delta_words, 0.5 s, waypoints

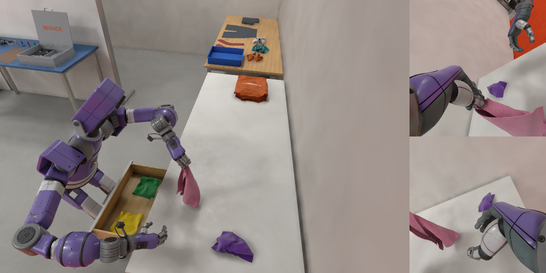R -188 974 523, 16 51 85, 95 15 -27, 45, tips 15 17 124, 21 77 125, 4 77 125, -12 77 122. L -82 838 756, 43 90 -3, -34 19 92, 0, tips 16 -43 125, 22 -53 126, 3 -45 125, -12 -47 122. Base. Camera 1956, 1 66 75, 100 -2 0

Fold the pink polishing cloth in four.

R right 15 down 5 away 49 tipaway 7 tipright 1 open 1t500500500i500500500m500500500r500500500 L right 17 up 61 away 59 tipnear 4 ccw 3 tipleft 1t504460479i496526487m503509494r500499500 B499500500
